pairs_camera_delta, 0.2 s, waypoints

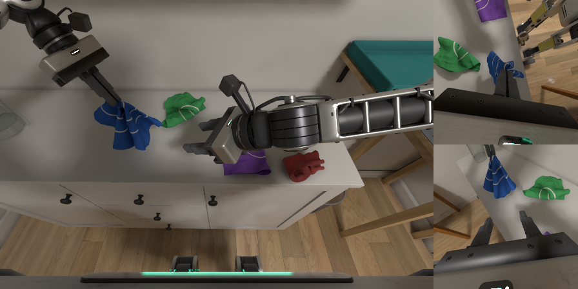R -43 -17 398, -73 4 68, 44 -73 53, 58. L -246 -107 424, 45 68 57, -44 73 -53, 2. Base. Head 0 54. Camera 1286, 0 -58 -81

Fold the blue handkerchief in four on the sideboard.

R: position x=+0 y=+2 z=-1 rotation rx=+0.0 ry=-0.2 rz=+0.1 grip=+3 | L: position x=-1 y=+0 z=-1 rotation rx=+0.1 ry=+0.0 rz=-0.2 grip=+1 | base forward=+1 left=+0 turn_left=+0.0 | head pan=+0.6 tilt=-0.6
